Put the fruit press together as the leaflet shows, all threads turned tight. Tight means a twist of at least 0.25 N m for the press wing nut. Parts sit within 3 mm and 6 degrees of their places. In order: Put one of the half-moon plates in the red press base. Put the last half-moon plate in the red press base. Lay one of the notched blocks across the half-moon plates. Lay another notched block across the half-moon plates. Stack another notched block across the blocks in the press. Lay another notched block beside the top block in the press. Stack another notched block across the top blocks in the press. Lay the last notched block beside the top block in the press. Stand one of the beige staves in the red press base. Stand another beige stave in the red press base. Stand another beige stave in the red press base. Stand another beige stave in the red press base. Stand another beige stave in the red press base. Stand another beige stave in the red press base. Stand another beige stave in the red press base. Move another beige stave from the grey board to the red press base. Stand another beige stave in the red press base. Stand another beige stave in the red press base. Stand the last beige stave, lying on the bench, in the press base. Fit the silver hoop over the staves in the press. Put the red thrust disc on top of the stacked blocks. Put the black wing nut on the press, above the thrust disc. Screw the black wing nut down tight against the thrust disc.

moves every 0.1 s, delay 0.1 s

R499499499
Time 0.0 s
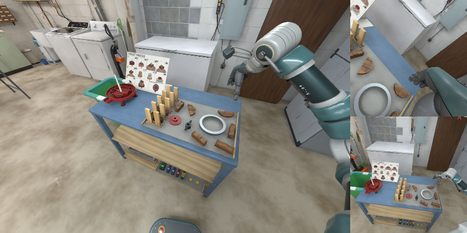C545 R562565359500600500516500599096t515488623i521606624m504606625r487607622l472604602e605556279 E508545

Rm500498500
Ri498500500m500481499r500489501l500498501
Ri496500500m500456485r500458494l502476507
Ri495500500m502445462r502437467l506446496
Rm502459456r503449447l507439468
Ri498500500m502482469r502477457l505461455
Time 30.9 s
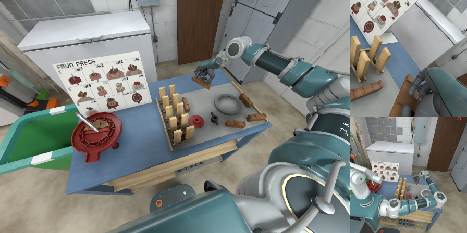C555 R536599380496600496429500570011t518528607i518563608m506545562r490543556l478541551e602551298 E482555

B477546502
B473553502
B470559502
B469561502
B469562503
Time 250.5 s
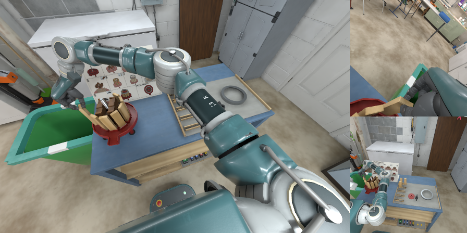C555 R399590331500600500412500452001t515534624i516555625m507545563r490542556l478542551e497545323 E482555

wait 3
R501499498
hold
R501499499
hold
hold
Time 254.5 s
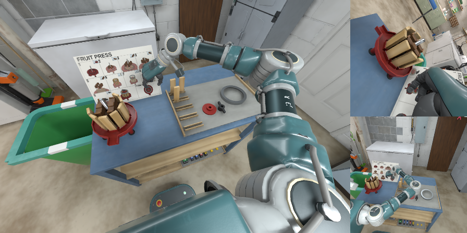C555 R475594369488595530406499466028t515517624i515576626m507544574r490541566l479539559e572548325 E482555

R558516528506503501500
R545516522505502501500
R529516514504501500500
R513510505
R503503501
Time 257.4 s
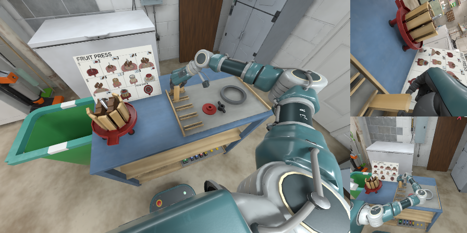C555 R502610383487591540404499471018t515523625i515569626m507544574r490541566l479539559e586556316 E482555

Rt501519495i503481494m500500497r500500497l500500497
Rt502526492i504475491l501500497
Rm500500497r500500497
Rt502526492i503475491m500500497r500500497l501501498
Rm500500497l500500498
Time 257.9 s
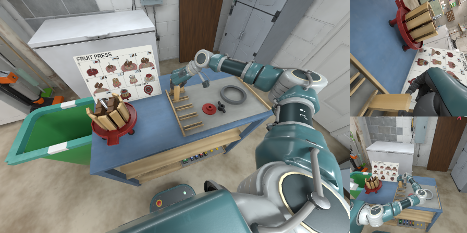C555 R502611383487591540404499471016t515524624i516567625m507544571r490540563l479539556e586556316 E482555

Ri504475491m500500497r500500497l500500498
Rm500500497l500500498
R499497499m500500497r499500497l500501498
R498486499
R493474499500499500500m500500497r500501498l500501498
R472474498500496500500
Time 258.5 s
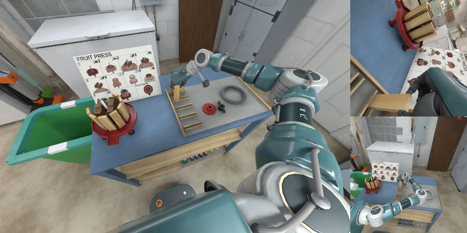C555 R501609383487591540404499471016t515524624i515567625m507544565r490540558l479540553e586556316 E482555

R448481498500493499500
R431486498500492499500m500501499r499501499l500501499e450495528
R427488497501491500500e446493526
R428488494501491500500
R429487491501491500500r500501499
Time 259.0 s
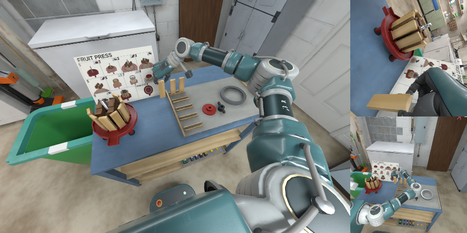C555 R476600383483591538408500460016t515524624i515567625m507545563r490542556l478541551e568553326 E482555

R429485488500490500500
R428486485500490501500e437496509
R430487480501490501500e438494505
R432486475501490500500e438493500
R436486468501489500500e442495496
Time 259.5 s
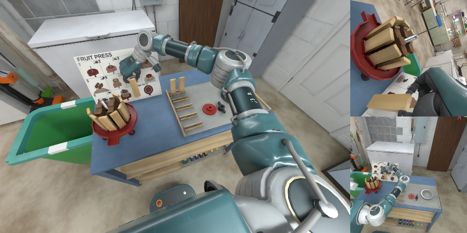C555 R440593377476591535417500445017t515524624i515567625m507545563r490543556l478542550e538550332 E482555

R438485463500489500500e444494491
R441486459500489500500e448495487
R446490460500490501500e450496486
R461503470501493501500
R478514483501496500500
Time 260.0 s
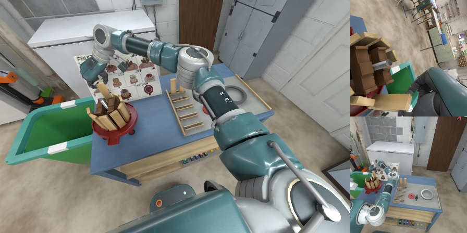C555 R409587360470591529429500430017t515524624i515567625m507545563r490543556l478542550e510547329 E482555

R492514493
R498506497
R501501498500500501500
hold
R500499499
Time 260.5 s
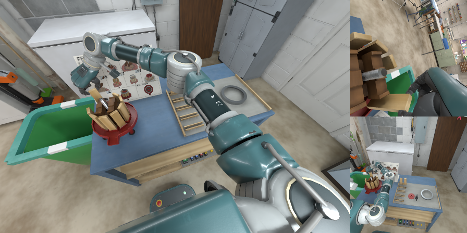C555 R403591355469591529431500427017t515524624i515567625m507545563r490543556l478542550e505549327 E482555

hold
hold
R505507493501499502500
R510515489502499504500
R510518491
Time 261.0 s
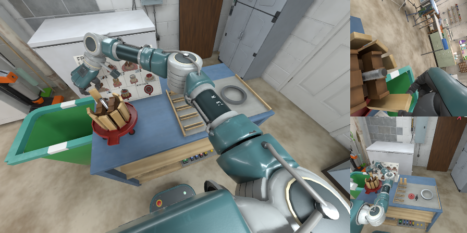C555 R403592355468590529432499427017t515524624i515567625m507545563r490543556l478542550e507550327 E482555

R505516495
R500518498
R499523500500500499500
R499517501
hold
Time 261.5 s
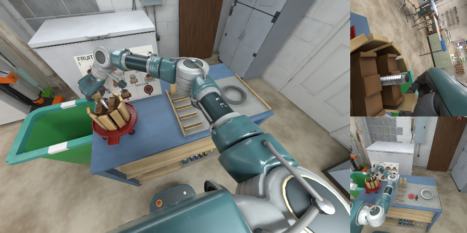C554 R405599353465589530432498427016t513525624i515567625m507545563r490543556l478542550e511556329 E482555

hold
hold
R500502499t504519495i503481495
R499500498t501507499i501493499
Rt500499500i500501500
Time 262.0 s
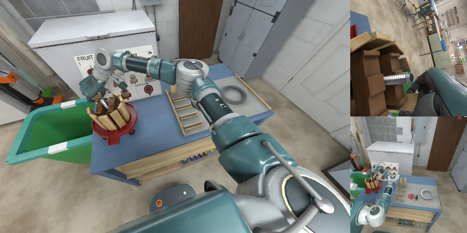C554 R405600353465589530432498427017t513525624i515568625m507545563r490543556l478542550e511556329 E482555

R499498499t500499500i500501500
R500486499t500499500i500502500e499489500
R502474500500502500500t500498500i500502500
R515473506499509499500t500495500i500505500m500500502r500499501l500499501
R531483514497518497500t501500500i501500500m500499504r500498502l500500503
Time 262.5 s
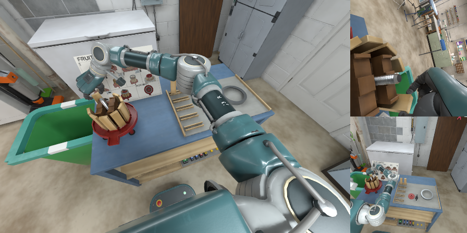C555 R406594353466589531431498428021t513522624i514571626m507545563r490543556l478542550e512552329 E482555

R545492523496526496500t501502500m500499507r500498506l500499503e543482509
R553498527494531496500t501503500i500497500m499499507l501498506e547479507
R556502529493533496500t502502500m499500506e548479503
R556502529493533497500t501501500m500500502r500500502l500500503e545482500
R555502529493533498500m500500502r500500502l500500502e540484498
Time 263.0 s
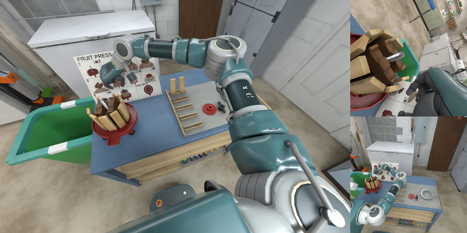C555 R431592366488594533405498470019t514523624i515571626m506543572r490540562l479539557e533542332 E482555

R555502529493533498500m500500502r500500502e536485496
R556503529492534499500r500500502l501500502e534485494
R556502529492534500500r500500502
R557502529493533501500m500500501r500500502
R557502530493533502500
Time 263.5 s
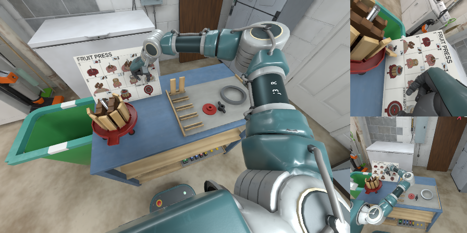C555 R461593381505597522404499528019t515523624i515571626m506543573r490540565l479539559e553534330 E482555

R557502530493533503500e528496491
R557502530494534504500e524497492
R557501529495534504500e522498492
R557502529495533505500e521502492
R556502529496532505500e518503493
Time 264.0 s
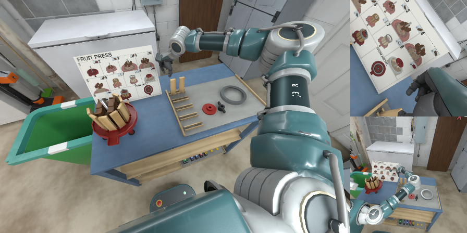C555 R491595396506600506436499577019t515523624i515571626m506543574r490540566l479539559e567533325 E482555

R553506526497530505500e514505495
R538514518498522504500e509507497
R521521510499513502500
R507516503
R501506500
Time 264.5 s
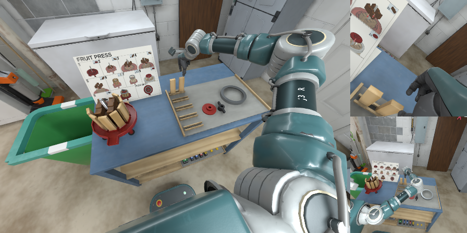C555 R510601405500600500469500595019t515523624i515571626m506543574r490540566l479539559e573535323 E482555

hold
hold
hold
R498507498t500503500i500497500
R497515497t501504499i501495499
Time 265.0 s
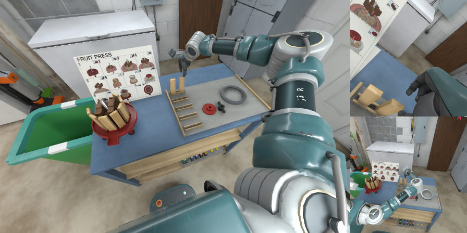C555 R511602406500600500470500595019t515523624i515571626m506543574r490540566l479539559e573536323 E482555

R498520497t501512498i502487497m500500498r500500498l500500498
R499517498t500501500i500497500m500501500r500500501l500499500
R500511498t501507498i501493498m500500499r500500499l500500499
Rt500495501i499506501m500500501r500500501l500500501
Ri499505501
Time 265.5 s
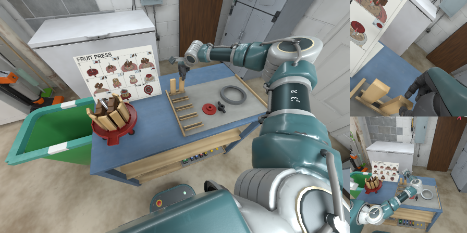C555 R510610405500600500470500595006t516531623i516561624m506543573r490540565l479539559e573540324 E482555

Rt499497502i499502502
Rt500503501i500497501
Rt500506500i500495500
Rt500506500i501493500
Rt500506500i501494500
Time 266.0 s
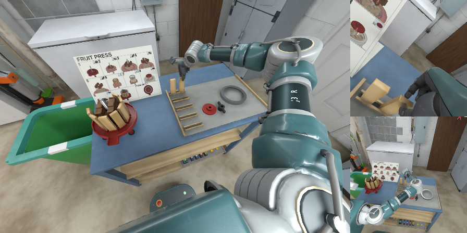C555 R510610405500600500470500595006t515531625i516562626m506543574r490540566l478539559e573540324 E482555

Ri501494500
Rt500501500
Rt500509497i501489496m500500499r500500499l501500499
Rt502519492i503480491m500500497r500500497l501500497
Rt503527489i505475488
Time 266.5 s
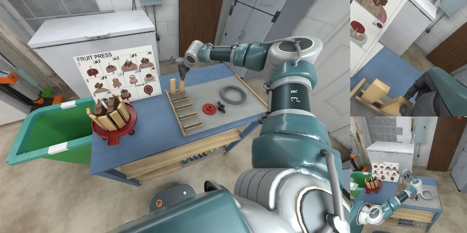C555 R510610405500600500470500595001t515534625i516556626m506543573r490540565l479539559e573540324 E482555

Rt503526489m500500497r500500497l501500497
Rm500500497r500500497l500500498
Rm500500497l500500498
Rm500500497r500500497l500500498
hold
R499497498m500500497r500501497l500501498
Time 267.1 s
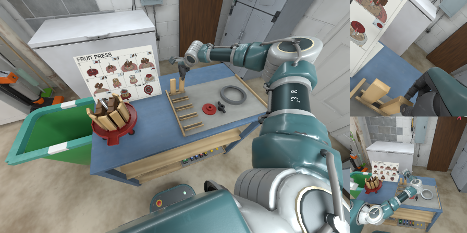C555 R510610405500600500470500595000t515535624i516556625m507544568r490540560l479539554e573540324 E482555

R499486498
R499471499e501489498
R499456499m500501497r500501498l500501498e502482496
R499446498e501480496
R498440498e500479495
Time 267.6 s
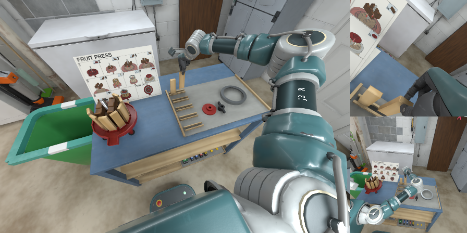C555 R510598405500600500470500595000t515535624i516556625m507544564r490541557l478541552e574535322 E482555

R496438497r499502499l500501500e497478496
R489438494500501500500e492478498
R479441490e486477499
R463451482500501500500e479476501
R449461476500502500500e471476503
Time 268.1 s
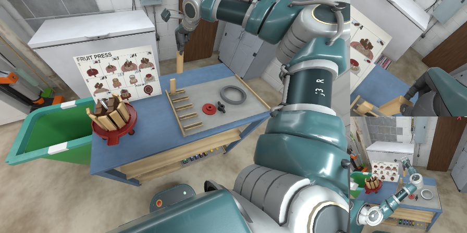C555 R504567403500600500471500596000t515535624i516556625m507545563r490543556l478542551e571523320 E482555

R438475471e464480506
R434484470500502499500e459483506
R433490469500502499500e456485505
R434490469500503500500e453486503
R434490468e450488501
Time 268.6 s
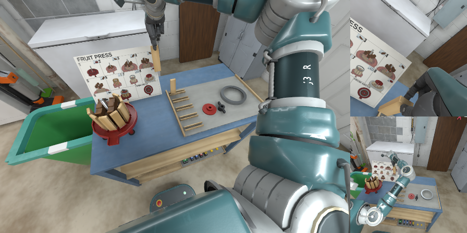C555 R473557389500600500474500597000t515535624i516556625m507545563r490543556l478542551e553513323 E482555

R433490468500502500500e446490498
R433491468501502500500e443492495
R433492468501503500500e440495492
R433494468e438499488
R434499469500502501500e438504486
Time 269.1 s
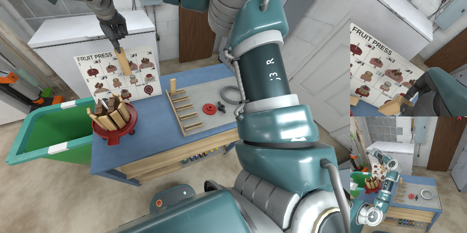C555 R439553374500600500479500598000t515535624i516556625m507545563r490543556l478542551e526507321 E482555

R441513472500502501500e445517491
R452528477e456534501
R469544485500501500500e472546510
R483553491e486550514
R494557495e497551515
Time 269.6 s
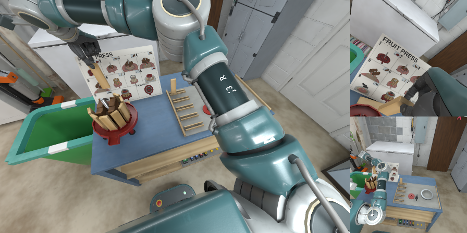C555 R415566363500600499482501598000t515535624i516556625m507545563r490543556l478542551e502518319 E482555

R499556497e500553514
R501548499e502541509
R500538498e500526504
R500520498e499512501
R500507498e499505500
